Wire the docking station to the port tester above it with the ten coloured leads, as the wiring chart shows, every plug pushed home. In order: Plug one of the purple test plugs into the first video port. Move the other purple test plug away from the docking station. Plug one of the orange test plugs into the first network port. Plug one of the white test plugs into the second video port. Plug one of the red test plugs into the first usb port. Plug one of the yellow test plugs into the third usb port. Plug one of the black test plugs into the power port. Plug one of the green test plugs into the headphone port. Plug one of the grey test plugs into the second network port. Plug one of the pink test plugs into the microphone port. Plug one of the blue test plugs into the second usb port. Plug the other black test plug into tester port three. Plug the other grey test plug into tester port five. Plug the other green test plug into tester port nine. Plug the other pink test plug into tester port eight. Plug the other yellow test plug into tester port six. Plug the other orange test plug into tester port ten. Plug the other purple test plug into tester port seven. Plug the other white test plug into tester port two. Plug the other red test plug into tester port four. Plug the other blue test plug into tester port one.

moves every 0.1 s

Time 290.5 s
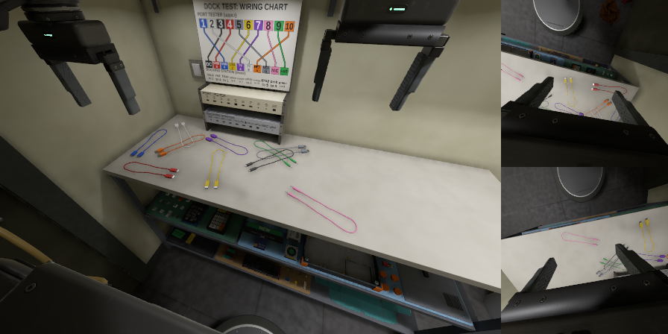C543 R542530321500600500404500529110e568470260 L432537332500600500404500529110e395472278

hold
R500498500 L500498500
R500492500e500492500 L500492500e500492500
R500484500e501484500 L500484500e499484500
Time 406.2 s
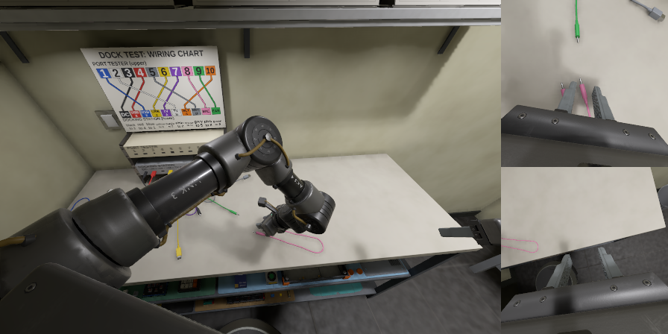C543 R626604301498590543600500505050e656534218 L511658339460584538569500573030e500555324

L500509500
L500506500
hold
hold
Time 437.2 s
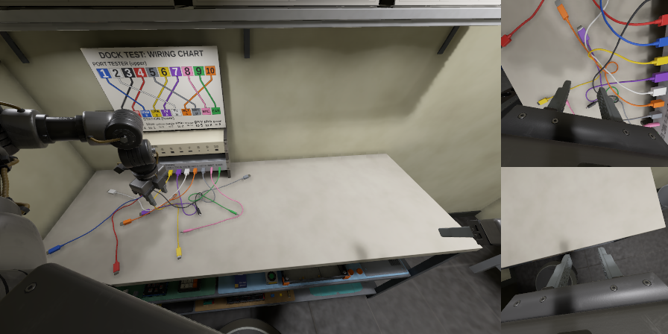C543 R626604301498590543600500505050e656533218 L417633349493600503526499596050e373542320

L517504494499461497500e508502508
L518503497500461498500e509502509
L519501499500461500500e512500512
L518501500499461501500e517499514
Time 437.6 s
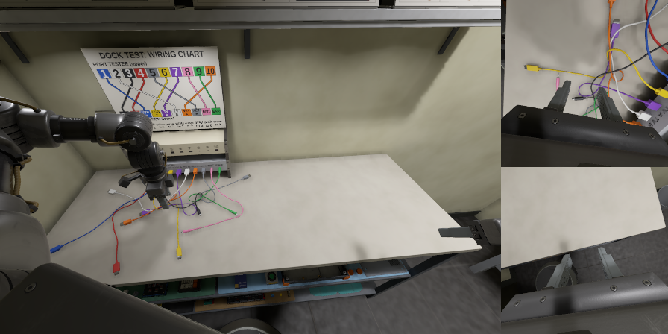C543 R626604301498590543600500505050e656533218 L424634347495600499470499595050e377542324

L519500501498461502500e521496516
L519500502497461503500e525490517
L519500504496461504500e528492518
L518501506495461505500e527497517
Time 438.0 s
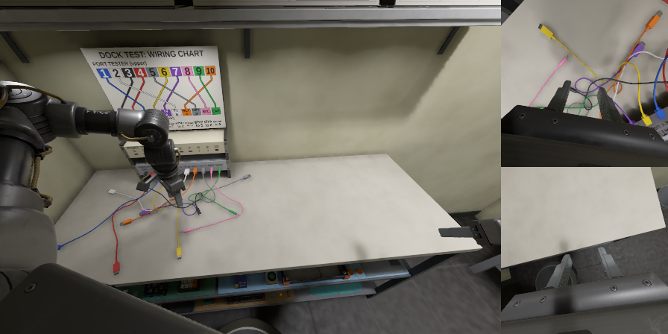C543 R626604301498590543600500505050e656533218 L432634348493599492424500564050e388539331

L519503507493462504500
L519505508491462503500
L519508507489462503500
L517513506489466502500
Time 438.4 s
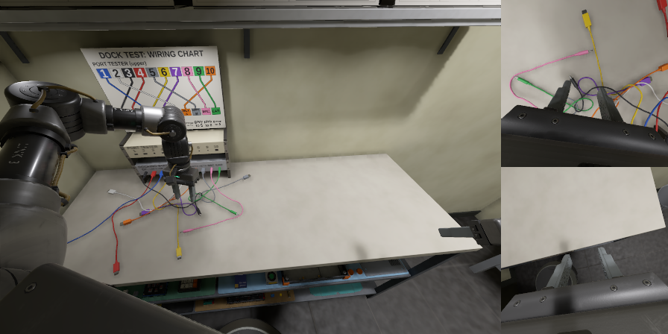C543 R626604301498590543600500505050e656533218 L440636351496597476401500515050e397542337

L516518506489470500500
L511522505492477499500
L507524503495484499500
L503523501497491499500
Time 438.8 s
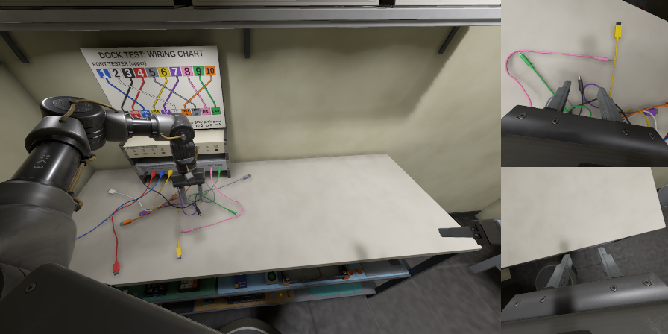C543 R626604301498590543600500505050e656533218 L445645353506593464402499480050e402551340

L502519501e505510502
L501512500
L500505500
L500501500
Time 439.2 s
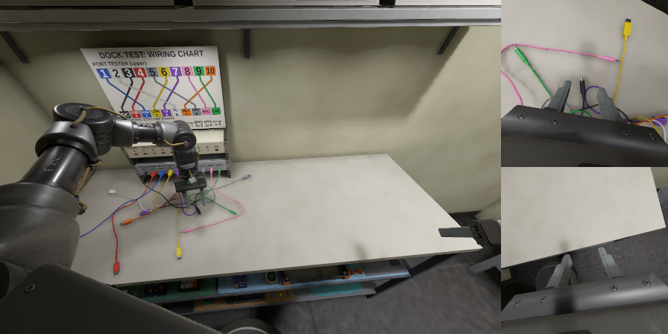C543 R626604301498590543600500505050e656533218 L446651353508593463403499477050e403554340

hold
L500500500
hold
hold
L501501497498496499471
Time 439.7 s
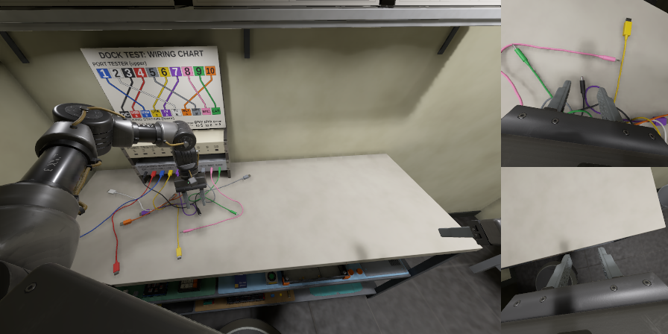C543 R626604301498590543600500505050e656533218 L446651353508593463403500477050e403554340

L503503494494492498500
L504507491490487496500
L506510489488484495500
L504512492491487496500
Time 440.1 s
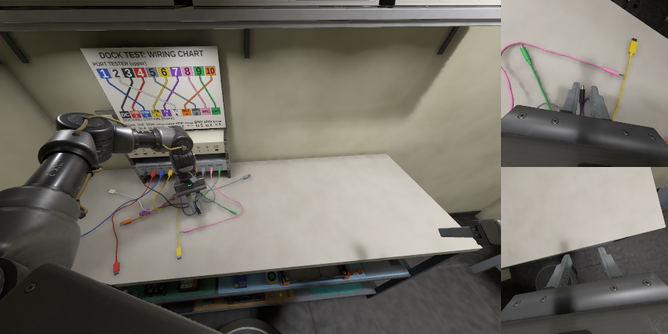C543 R626604301498590543600500505050e656533218 L448654350521586454409500459021e402560339

L502513495494492497500
L501513498
L501513500
L499511504
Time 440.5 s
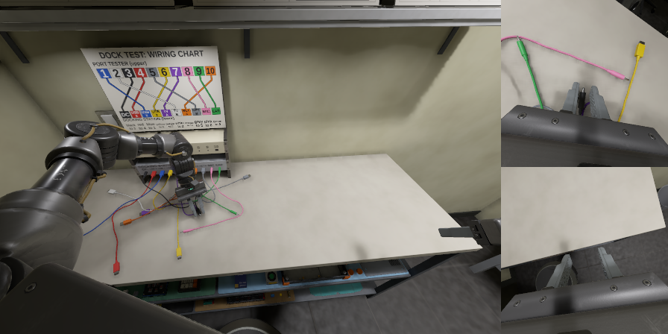C543 R626604301498590543600500505050e656533218 L448659349525584452411500455021e402565339

L496508506
L495503509
L494501511
L495500510
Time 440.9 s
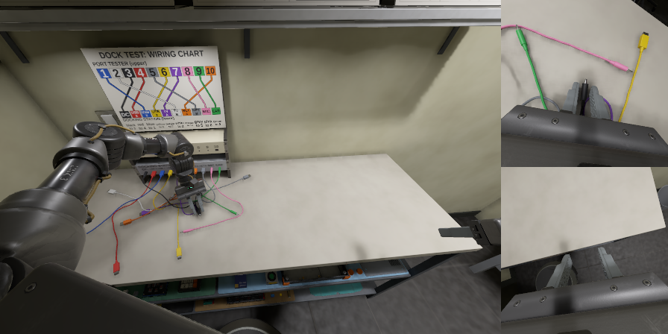C543 R626604301498590543600500505050e656533218 L446661353525584452411500454021e405566340

L497500506500499500479
hold
hold
hold
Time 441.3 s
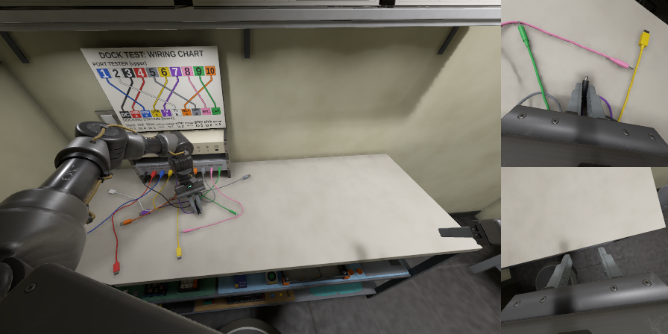C543 R626604301498590543600500505050e656533218 L446661354525584452411500454011e406566341

hold
hold
L500496500
L500492500
L500485500
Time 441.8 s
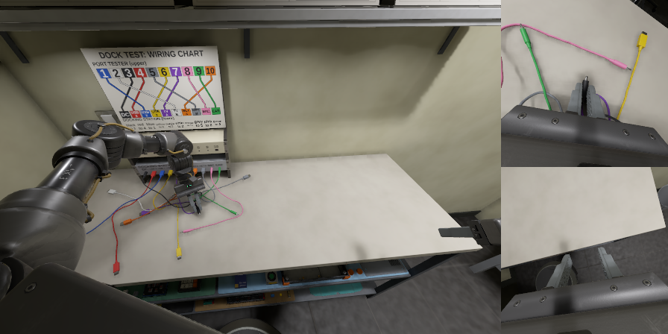C543 R626604301498590543600500505050e656533218 L446659354525584452411500454011e405565340

L500478500
L500471500e493478500
L500468500e492478499
L500470500e493482498
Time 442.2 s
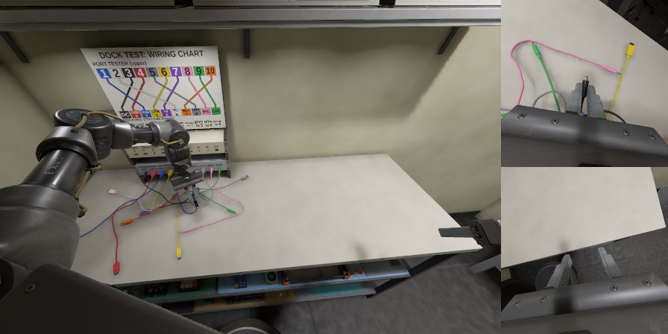C543 R626604301498590543600500505050e656533218 L446647354525584452411500454011e402557340

L499474499e494485497
L500481500
L500489500
L500495500
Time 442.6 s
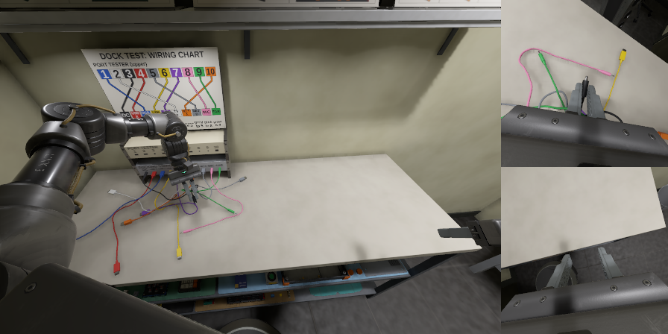C543 R626605301498590543600500505050e656533218 L445640354525584452411500454011e400553339

hold
hold
L500500500
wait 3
L498498500500505500500
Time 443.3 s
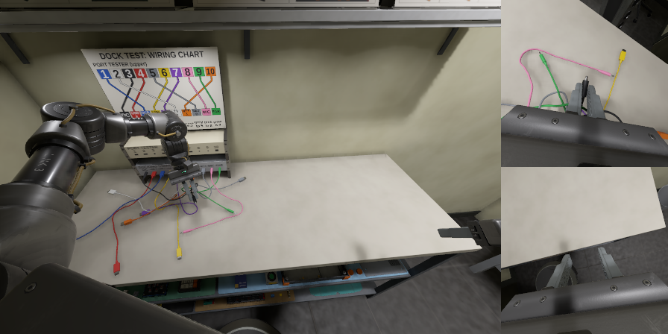C543 R626605301498590543600500505050e656533218 L445640354525584452411500454011e400553339

L496496501500510500500
L492493502500518500500e524483510
L488490503500525501500e533478512
L485487503501532501500e538476511
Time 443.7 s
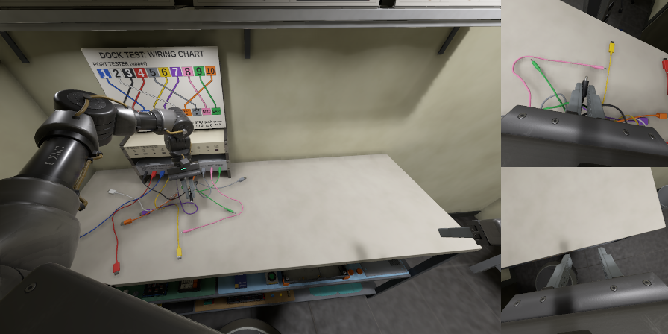C543 R626604301498590543600500505050e656533218 L442637355513584447403500476011e409547342

L483486503500537501500e539476509
L481487502500539501500
L481489501500539501500
L481491501500539500500
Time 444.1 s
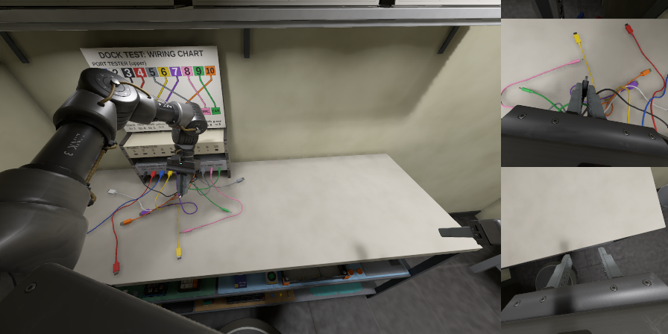C543 R626604301498590543600500505050e655533218 L435632356484584449404500530011e423538345

L481492500500539500500
L481491500500539501500e510478497
L482490500500539501500
L483490500500539500500
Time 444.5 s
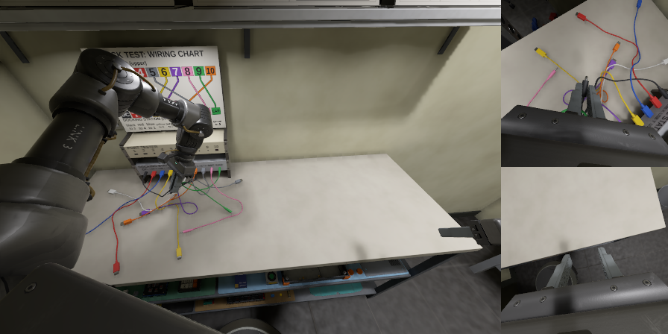C543 R626604301498590543600500505050e656533218 L427629356459584465435500576011e427529344

L483489501500539500500
L483489501500539500500e486482492
L483489501500539500500e480484491
L483489502500539500500e477486490
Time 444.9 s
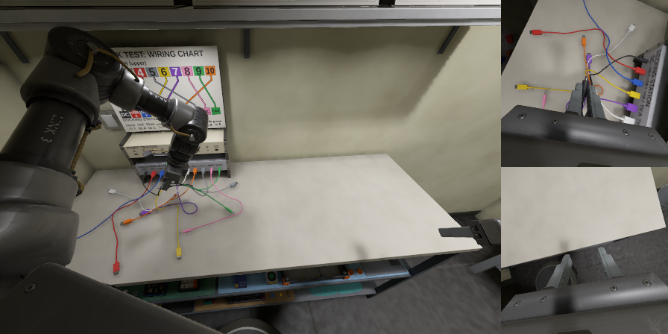C543 R626604301498590543600500505050e655533218 L420624357447584493487500599011e421522340

L484488503500538500500e474488489
L485488505500538500500e466491487
L485489508501538500500e459494484
L484490511501539500500e449501479
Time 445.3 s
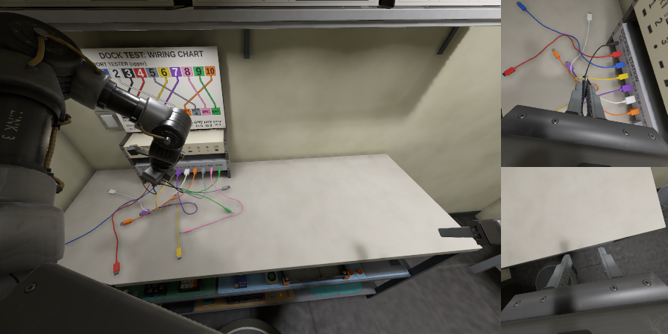C543 R626604301498590543600500505050e655533218 L413619359451584522541500591011e407518335

L484489513500539500500e439506472
L484489516500539500500
L484489518500538500500e426523455
L485490520501537500500e426540449
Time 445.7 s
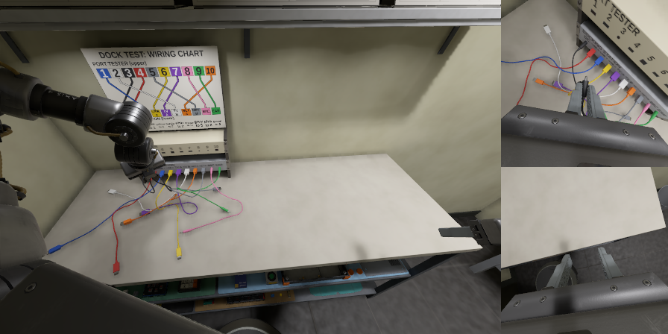C543 R626604301498590543600500505050e656533218 L407615365470584545583500555011e380523321

L486491522501536500500e433551446
L487495524501530500500e453549457
L489499526500523500500e473536472
L492504527500515500500e489520488
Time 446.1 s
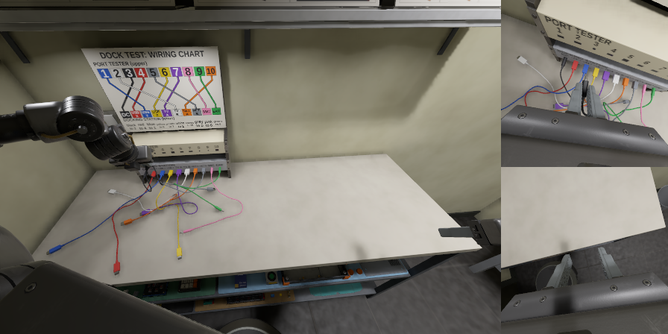C543 R626604301498590544600500505050e656533219 L402613375492584553599500515011e360541304

L496508526500508500500e499509500
L499508521
L500507515500501500500
L499504509
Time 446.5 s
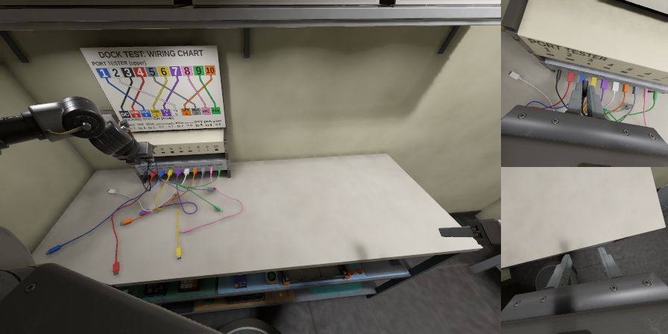C543 R626604301498590543600500505050e655533218 L401615384495584554600500508011e360542305

L500502504
hold
hold
hold
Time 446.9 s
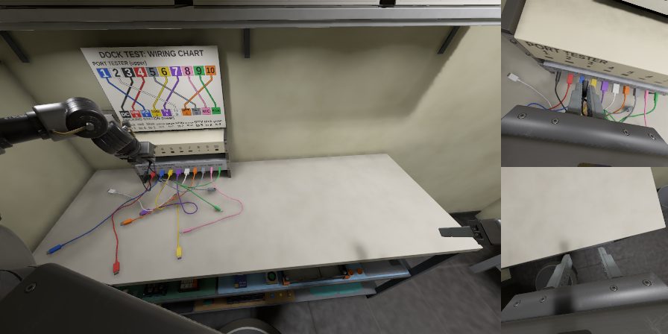C543 R626604301498590543600500505050e656533218 L401616385496584554600500508011e361542306

L499500502500501500500
L499500505500502500500
L499500509500502499500
L499500512501502500500
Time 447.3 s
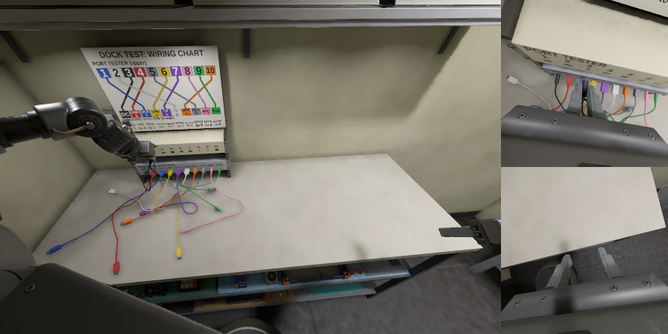C543 R626604301498590543600500505050e656533218 L401616387497584554600500506011e361542307

L499500512502502500500
L499499510
L499499507
L500499506501500500500
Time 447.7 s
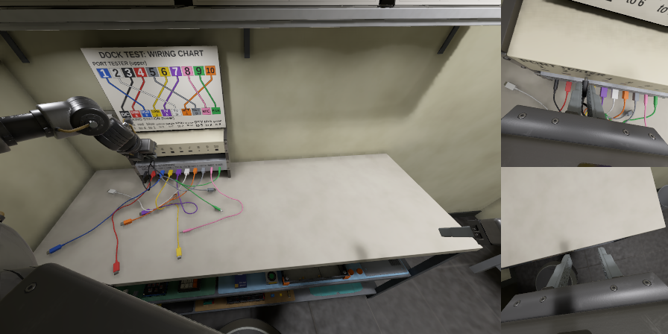C543 R626604301498590544600500505050e656533219 L400616391498584555600500504011e362542308

hold
hold
hold
hold
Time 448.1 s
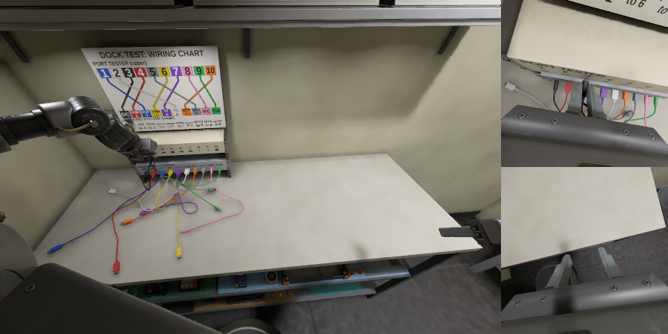C543 R626604301498590544600500505050e656533219 L400616391498584555600500504011e362542309

L500499506
L499499508
L499500510
L499500511
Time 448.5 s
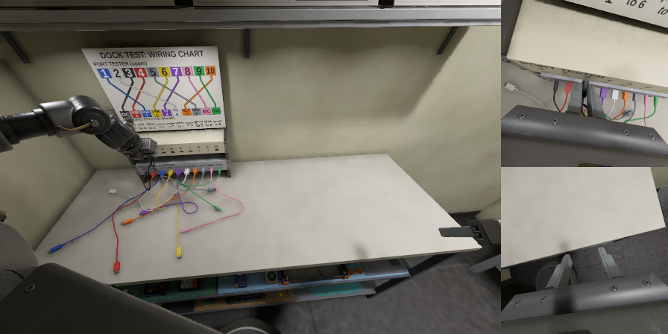C543 R626604302498590544600500505050e655533219 L400616392498584554600500504011e363542310

hold
hold
hold
L500500505
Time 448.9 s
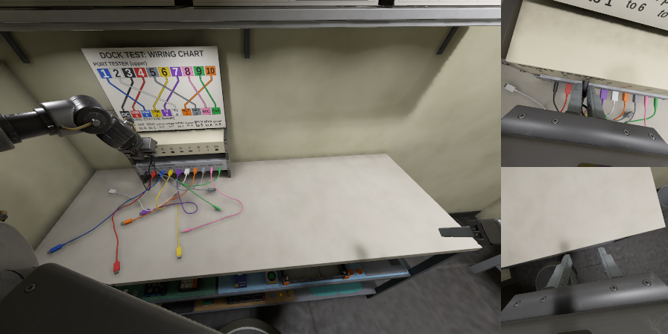C543 R626604302498590544600500505050e655533219 L400616393498584554600500504011e363542310

L500500502501500500500
L500500500
L500500498500500500500
hold
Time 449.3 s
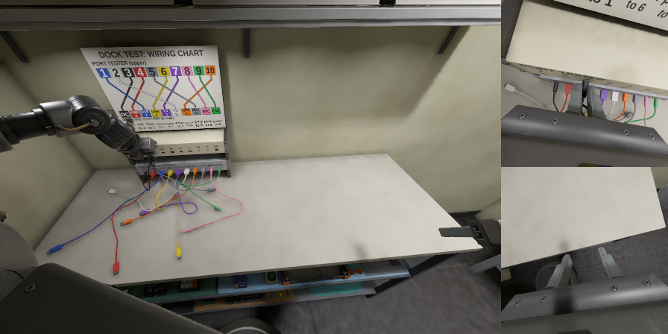C543 R626604301498590543600500505050e656533218 L400616392498584555600500504011e363542308

L501500498
hold
hold
L501500499499500500510
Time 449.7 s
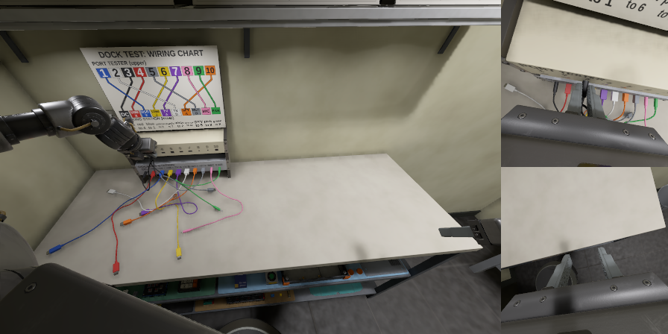C543 R626604301498590543600500505050e656533218 L400616392498584555600500504011e363542308

L500500500500500500500
hold
hold
L501497498
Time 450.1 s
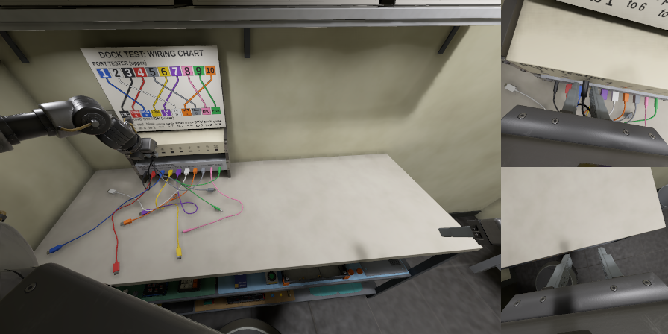C543 R626604301498590543600500505050e656533218 L400616392498584555600500504021e363542309

L501495495
L501490489
L501486484
L502481477
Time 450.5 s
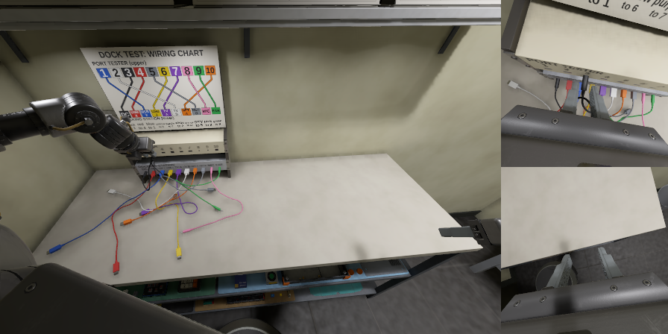C543 R626604301498590543600500505050e656533218 L400612388498583555600500504021e361542306

L504479471500501500506
L509480467500502500500
L517483466499504500513
L530489471499507500500
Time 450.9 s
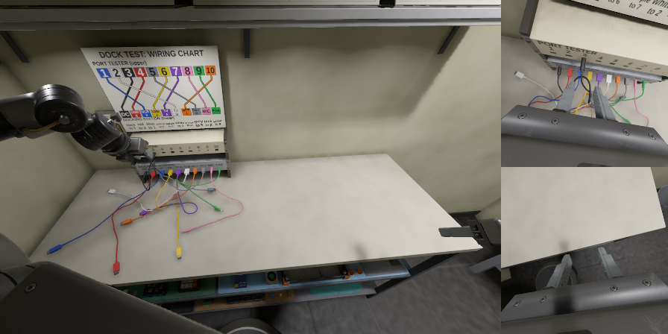C543 R626604301498590543600500505050e656533218 L404604375500583555600500501036e357543300

L543496477499511500504
L555501483499515500500
L561504486499517500500e521482527
L561510487499517500500e524484530
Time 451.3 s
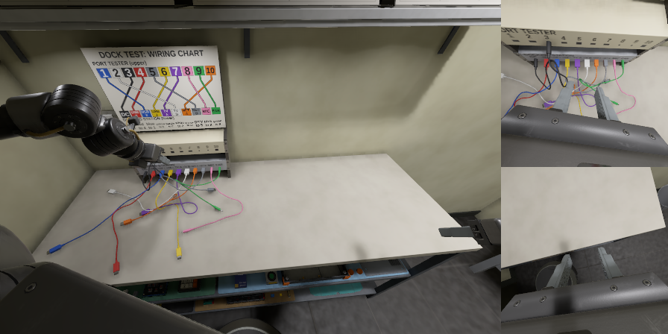C543 R626604301498590543600500505050e656533218 L425604367510584554598500482040e363538307

L558517487500517500500e525491530
L550530489500515499500e525503529
L541540491500512499500
L530546495499508499500
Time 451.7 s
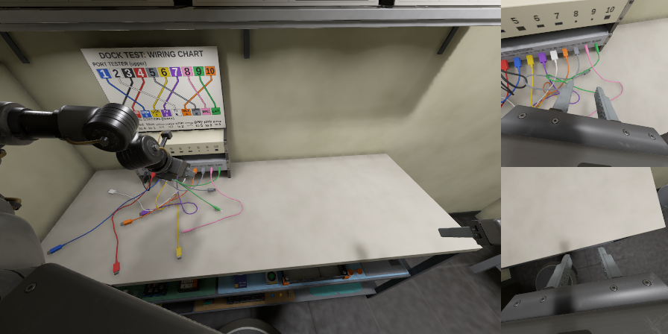C543 R626604301498590543600500505050e655533219 L445615362520584551593500462040e373538320

L521545500499506499500
L513538505
L507531509501502500500
L504526512
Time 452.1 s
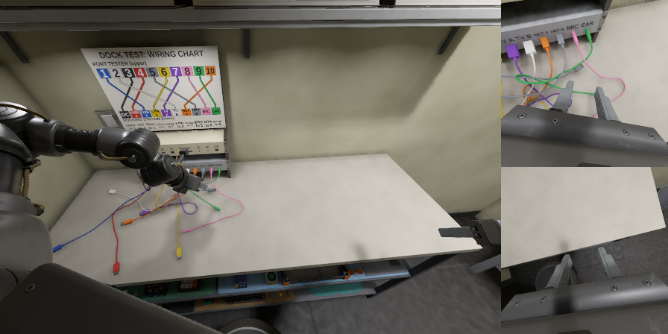C543 R626604301498590543600500505050e656533218 L452631364523584549590500457040e378547325

L503525513e506514505
L502523514e506511506
L502522514
L502520512
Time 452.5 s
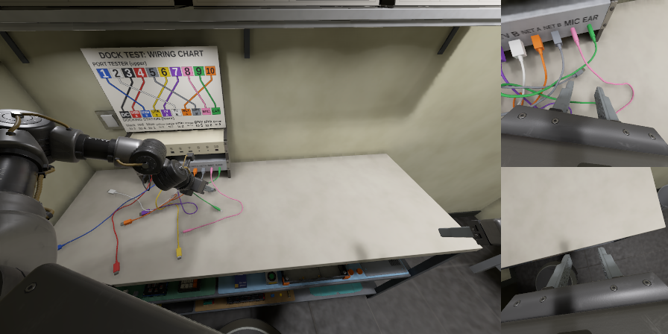C543 R626604301498590543600500505050e656533218 L453641369523584549590500457040e381552328

L502518510
L501513507
L501508504
hold
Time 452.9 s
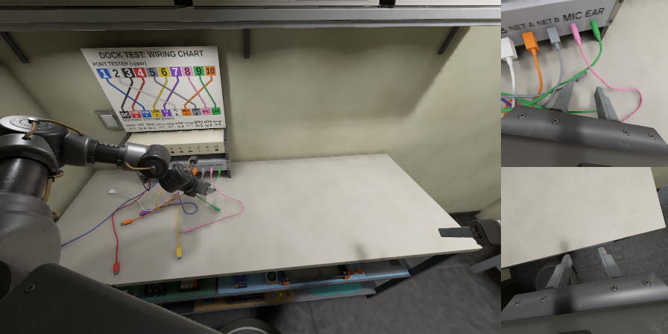C543 R626604301498590543600500505050e656533218 L454647373523584549590500457040e383556329

hold
hold
L500502500500501500500
L500504502500503500503
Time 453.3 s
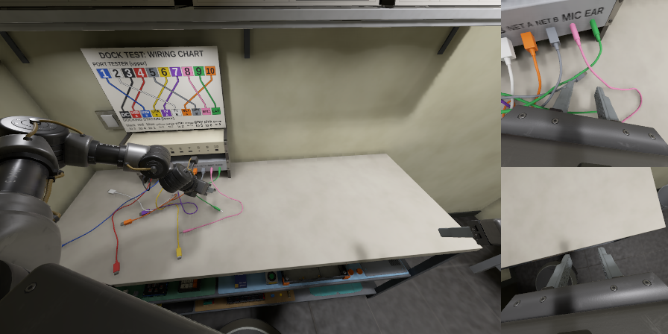C543 R626604301498590543600500505050e656533218 L454647373524584549590500456040e383556329

L501507504500506500500
L502509507500509500500
L503510510500511500500
L503510513500510500500
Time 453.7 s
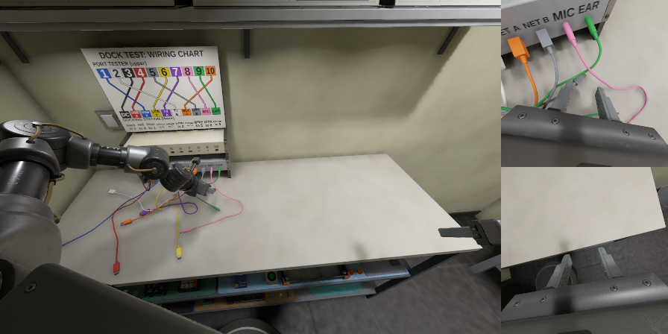C543 R626604301498590543600500505050e656533218 L455651376529584546584500446043e383558329

L503509514500508500500
L502507513500506500500
L501505509500504499500
L501503506500502499500
